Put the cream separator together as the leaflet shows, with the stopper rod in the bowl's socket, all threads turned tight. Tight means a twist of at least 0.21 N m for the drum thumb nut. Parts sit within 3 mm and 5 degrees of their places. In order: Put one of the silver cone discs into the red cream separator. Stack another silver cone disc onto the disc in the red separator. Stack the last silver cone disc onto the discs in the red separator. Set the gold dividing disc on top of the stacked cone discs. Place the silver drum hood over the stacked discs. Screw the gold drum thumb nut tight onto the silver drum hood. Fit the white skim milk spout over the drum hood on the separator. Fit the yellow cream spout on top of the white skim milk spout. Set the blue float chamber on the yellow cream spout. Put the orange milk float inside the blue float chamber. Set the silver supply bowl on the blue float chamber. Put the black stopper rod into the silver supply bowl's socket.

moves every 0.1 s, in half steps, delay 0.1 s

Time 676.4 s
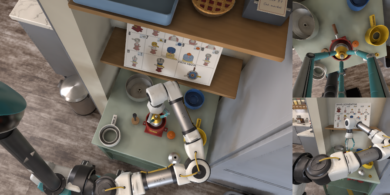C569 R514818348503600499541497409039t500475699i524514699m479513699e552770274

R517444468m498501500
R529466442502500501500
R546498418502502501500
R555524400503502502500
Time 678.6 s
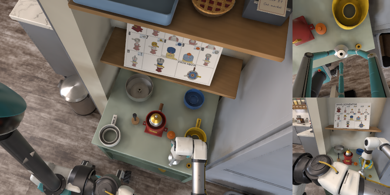C569 R542845299501600501539500408048t500470700i527516699m474515699e543785210

R493530496499500502500
R494540494
R496536495
R497528498
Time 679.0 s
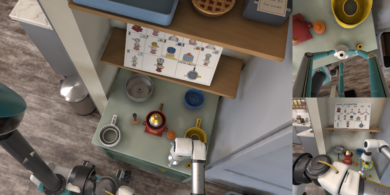C569 R541850299500600500539500408048t500470700i527516699m474515699e543785210

R497516498
hold
R497502498
hold
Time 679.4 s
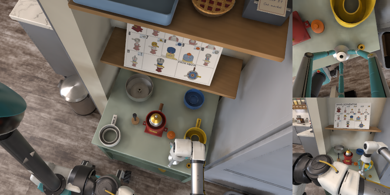C569 R541853299500600500539500408048t500470700i527516699m474515699e543784209

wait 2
Rt500503500i498499500m502498500
Rt500505500i496497500m504497500
Rt500505500
Rt500505500i496498500m504498500
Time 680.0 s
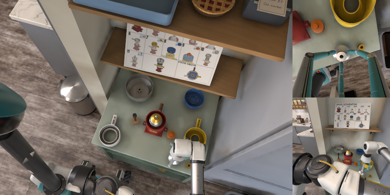C569 R541853299500600500539500408043t500473700i525515699m476514699e543784209

Rt500505500i496498500m504498500
Rt500505500i496498500m504498500
Rt500501500i500499500m504498500
Rm501500500
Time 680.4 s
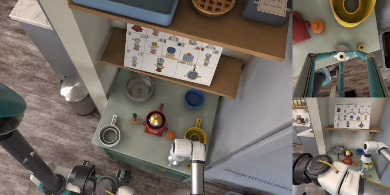C569 R541853299500600500539500408033t500478700i521513700m481511700e543784209

Rt500508497i490494497m508495497
Rt500515495i482490494m515491494
R498494499t500513496i484491495m514492495
R497478501t500514496i482489494m516490494
R495456504e504504508
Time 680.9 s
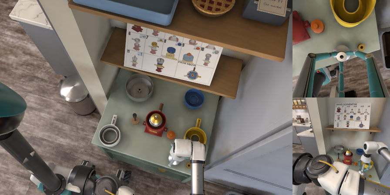C569 R541853298500600500539500408030t500480699i520513699m483511699e543784209

R489426517e513500528
R482400531i483488494e523496544
R470386548t500515496i481487493m518489493e533488573
R464380560t500517495i479486492m521487492
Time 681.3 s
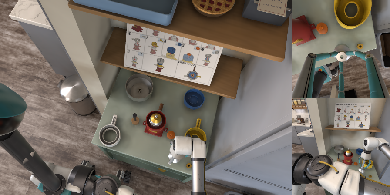C569 R540843301500600500539500408030t500480699i520512699m482511699e545784213

R459384569t500519494i476484490m523486491
R455386574
R453388577498500499500m522486491
R452390579
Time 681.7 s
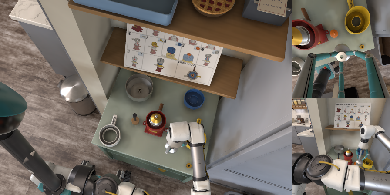C569 R534824312500600500539500408029t500480699i520512699m483511699e551780230

R451394580e516454624
R450400582
R446406587
R446414591
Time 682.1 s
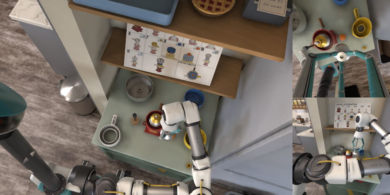C569 R526806326500600500539500408029t500480699i520512699m483511699e554772252

R446434591e479424592
R449460584
R460486563
R475506541
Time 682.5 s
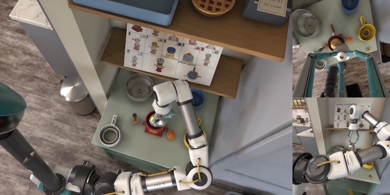C569 R518795340500600499539499408029t500480699i520512699m483511699e552760270

R486512522
R492512509
hold
hold
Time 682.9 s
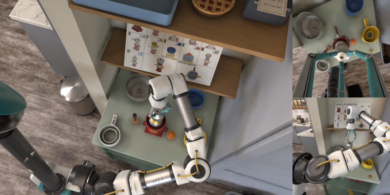C569 R514796347500600499539499408029t500480699i520512699m483511699e550758274

hold
hold
hold
R498514499502498501500
R498534499
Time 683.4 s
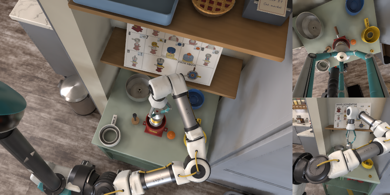C569 R514797348500600500539500408029t500480699i520512699m483511699e550758274

R498556499501500506500
R497566498m522485491
R497562498501500506500
R497550498
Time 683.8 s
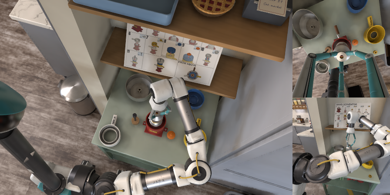C569 R514807348498600500540501408029t500480699i520512699m483510699e552762272

R497534498
R497524498
R498520499
R498522499
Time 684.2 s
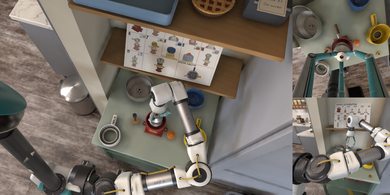C569 R514813348497600501540502408029t500480699i520512699m483510699e553765270

R497524498
R497524498
R497516498
R497510498
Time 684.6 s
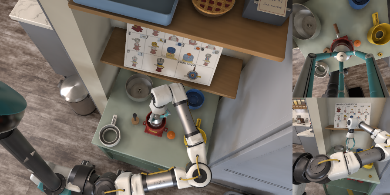C569 R514817348497600501540502408029t500480699i520512699m483510699e553767269

R498504499
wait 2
Rt500514496i482487493m517489493
Rt500505499i494496498m506496498
R497496498t500499500i501500500m499500500
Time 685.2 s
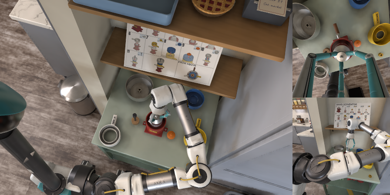C569 R514819348497600501540502408031t500479699i520512699m482511699e553767269

Rt500499500i501501500m499501500
Rt500499500i501501500m499501500
R497494498t500498500i501501500m498501500
R497480498t500494500i505502500m495503500
R498462499t500494500m495503500
R501448496i502501500e499482502
